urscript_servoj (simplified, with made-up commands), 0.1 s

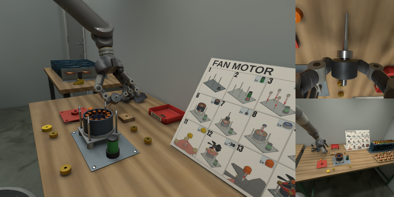R joints 21 32 3 98 -44 57 -5, 593 -276 871, -2 -34 -94, 99 -16 4, 35, tips 0 -31 175, 30 96 176, 0 28 177, -30 94 176. Torso joints 658. Camera 223 -852 1111, 66 67 -33, 73 -69 5
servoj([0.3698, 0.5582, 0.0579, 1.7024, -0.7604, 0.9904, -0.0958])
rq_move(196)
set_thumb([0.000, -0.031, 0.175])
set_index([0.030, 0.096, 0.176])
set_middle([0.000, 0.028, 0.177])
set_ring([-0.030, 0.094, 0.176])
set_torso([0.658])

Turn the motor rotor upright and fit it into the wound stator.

servoj([0.2238, 0.5850, -0.0497, 1.7547, -0.9323, 0.9472, 0.1203])
rq_move(221)
set_thumb([0.000, 0.006, 0.158])
set_index([0.030, 0.095, 0.176])
set_middle([0.000, -0.024, 0.147])
